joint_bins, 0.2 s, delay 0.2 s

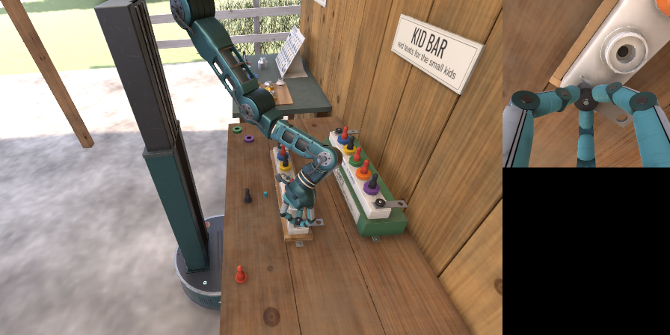R joints 49 38 42 -32 -105 -54, 332 -379 72, 1 -1 -100, 100 6 1, 19, tips 0 -17 151, 14 8 151, -17 10 152. Torso joints 840. Base. Camera 155 -908 747, 5 77 -64, 99 -11 -5

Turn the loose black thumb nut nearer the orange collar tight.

139 129 128 178 118 204 69 128 128 128 128 128 128 128 128 128 128 128 128 128
